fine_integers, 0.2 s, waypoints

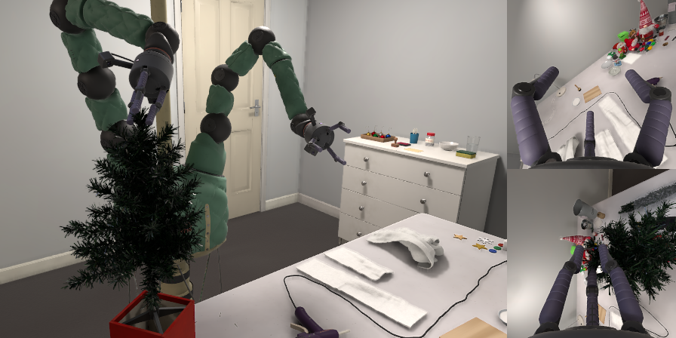R 545 -320 1310, 62 -52 -59, -78 -47 -41, 28. L 535 281 1168, 94 -32 -14, -32 -95 -3, 102. Camera 1256 -610 1413, -75 60 -27, 62 78 2
54452,-32047,131040,22327,-15731,13880,2763,53523,28132,116804,21978,-3963,19262,10200

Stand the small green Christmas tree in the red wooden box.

54440,-32021,126348,22345,-15724,13837,0,53535,28128,116800,21970,-3967,19275,10200
